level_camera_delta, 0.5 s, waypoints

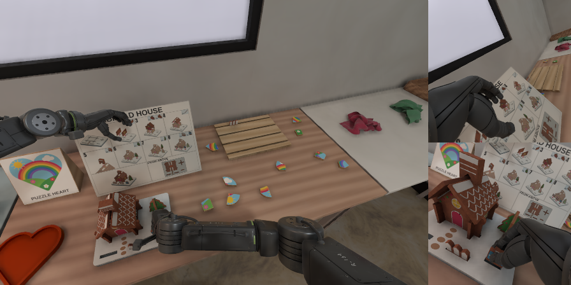R -195 639 208, -33 93 -14, -29 5 96, 3, tips 13 30 105, 19 45 106, 4 45 105, -10 45 102, -23 40 92. L -294 403 436, 39 90 18, -33 32 -88, 45, tips 12 -10 104, 18 -68 106, 4 -68 105, -10 -69 102, -23 -70 92. Base. Camera 703, 0 72 69, 100 0 0

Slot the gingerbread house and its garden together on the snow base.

R500511500501499502497t502519493i499493497m500497499r500498499 L500500500t500500500i500501500m500500500r500500500l500500500 B500500500
